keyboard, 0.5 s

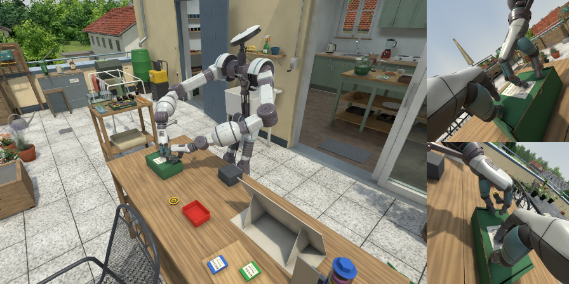R -355 835 1347, -1 100 4, 3 4 -100, 31, tips 22 32 153, 30 82 155, 6 84 154. L -302 829 1233, -50 86 -4, 86 51 8, 1, tips 22 -43 152, 24 -76 154, 9 -54 93. Base. Camera 934, -1 49 87, 100 2 0

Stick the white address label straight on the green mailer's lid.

R> d7 s29 e5 z2 index 1 1 0 L> z34 thumb -1 4 0
